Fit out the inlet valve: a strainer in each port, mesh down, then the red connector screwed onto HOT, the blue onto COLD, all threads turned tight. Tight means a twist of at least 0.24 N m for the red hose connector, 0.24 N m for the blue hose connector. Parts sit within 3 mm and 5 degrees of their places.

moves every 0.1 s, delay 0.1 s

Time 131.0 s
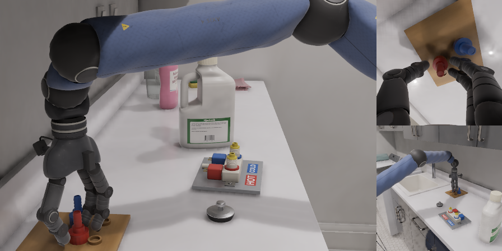C518 R449611443500600500553500585045t500465677i515533678m485533678e560514463

R501499498
Rt500504500i500496500m500496500
Rt500512500i500488500m500488500
Rt500505499i500496499m500496499
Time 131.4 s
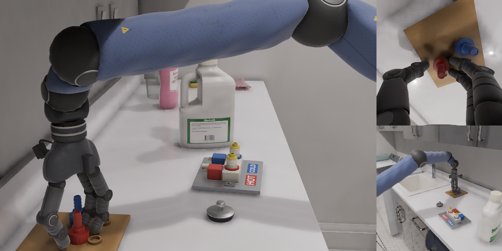C518 R448612442500600500553500585044t500466677i515533678m485533678e559515463

Rt500502500i500498500m500498500
Rt500502499i500498499m500498499
Rt500510497i500492498m500491498
Rt500517494i500486496m500486496
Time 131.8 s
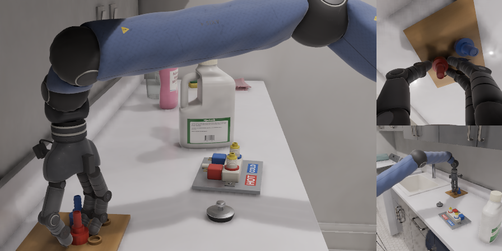C518 R448612443500600500553500585033t500472676i515527678m485527678e559515463

Rt500519493i500485495m500485495
Ri500486496
Rt500518494m500486496
hold
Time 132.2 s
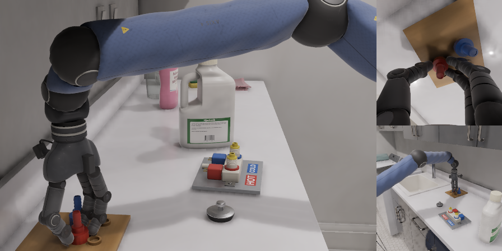C518 R448612443500600500553500585027t500475675i515524677m485524677e559515463

hold
R502492499501500504500
R503484500501500509500
R508477503501500514500
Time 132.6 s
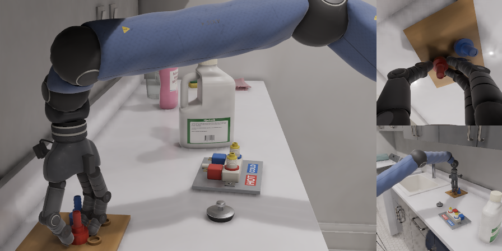C518 R448612443500600500553500585027t500475676i515525677m485524678e561514465

R515476506501499516500
R524480511502499517500
R531486515504499518500
R536489518504498518500
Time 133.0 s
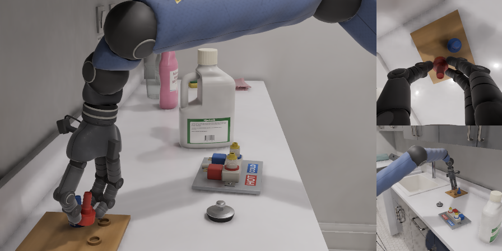C518 R454602446476597503551510585027t500475676i515525677m485524678e575505488

R542489521505497519500
R547489524506498520500
R552489526506498521500e559495554
R554490527507498521500e561498551
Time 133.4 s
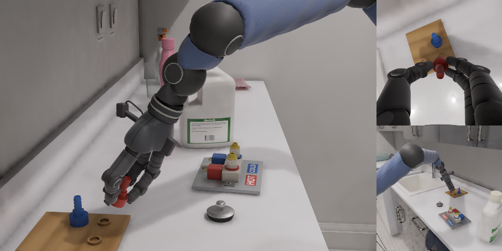C518 R470598456450586509544517588027t500475676i515525677m485524678e597500512

R555490529508498520500e559503546
R554490529508498517500e556507541
R554490530508499512500e554506535
R553491529508500506500e550506529
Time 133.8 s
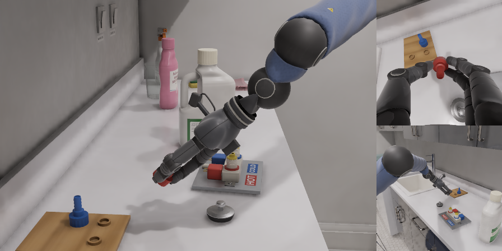C518 R492593468426566515536520591027t500475676i515525677m485524678e623499532

R553493529507500498500e549503522
R552495530506500490500e547500517
R551496530503501481500e540503515
R549498529501501474500e531504512
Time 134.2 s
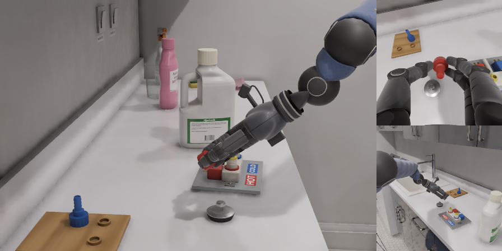C518 R515590482426564520535512593027t500475676i515525677m485524678e645500542

R541499525499501473500e520500505
R532499520498501475500e510495499
R522500513499501480500
R514499507499500486500
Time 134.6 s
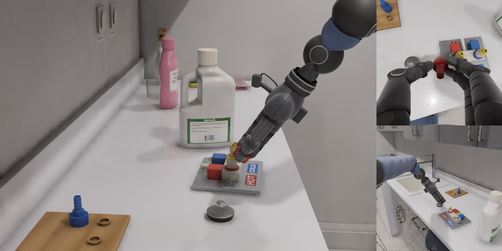C518 R533591493451585519537500593027t500475676i515525677m485524678e655500545

R508499503499500492500
hold
hold
hold
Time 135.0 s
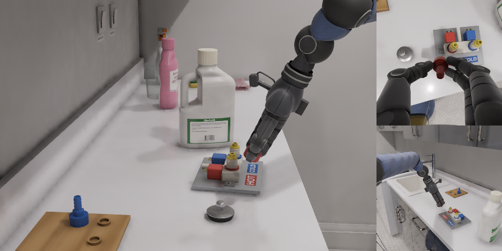C518 R537592496462591518536497593027t500475676i515525677m485524678e655499544

hold
R496497505501496496500
R491496513501490492500
R486496519501485488500
